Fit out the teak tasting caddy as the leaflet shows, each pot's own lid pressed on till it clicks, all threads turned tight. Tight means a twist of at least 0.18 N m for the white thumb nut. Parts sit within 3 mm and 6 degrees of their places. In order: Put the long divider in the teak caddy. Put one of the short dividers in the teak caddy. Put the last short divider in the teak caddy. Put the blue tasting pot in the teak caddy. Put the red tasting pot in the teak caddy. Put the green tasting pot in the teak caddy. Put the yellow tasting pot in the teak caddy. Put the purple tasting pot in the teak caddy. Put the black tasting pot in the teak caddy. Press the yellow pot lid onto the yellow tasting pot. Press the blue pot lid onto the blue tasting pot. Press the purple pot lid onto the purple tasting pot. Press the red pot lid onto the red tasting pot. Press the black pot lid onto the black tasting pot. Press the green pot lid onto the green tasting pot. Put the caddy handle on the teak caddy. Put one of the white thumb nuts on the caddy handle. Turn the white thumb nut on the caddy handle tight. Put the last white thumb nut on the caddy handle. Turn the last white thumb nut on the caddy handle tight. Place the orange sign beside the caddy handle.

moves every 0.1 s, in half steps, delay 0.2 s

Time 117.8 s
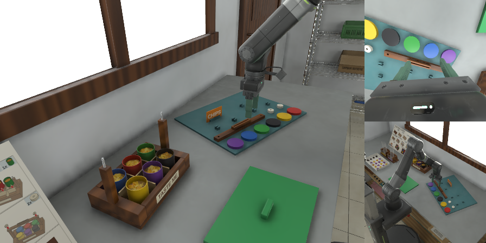C529 R562610461499600500456499410076e593474420

R605530569501476498500
R603532569501476498500
R598536565503476499500
R588538557503478499500
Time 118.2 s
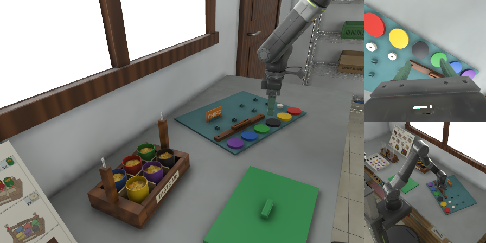C529 R584617477500600499473499404076e601477434

R562536539501484498500
R538532524500492500500
R517518510
hold
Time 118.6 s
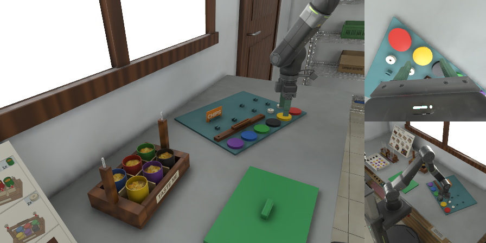C529 R599625486500600499485499401076e606483446

hold
hold
hold
hold
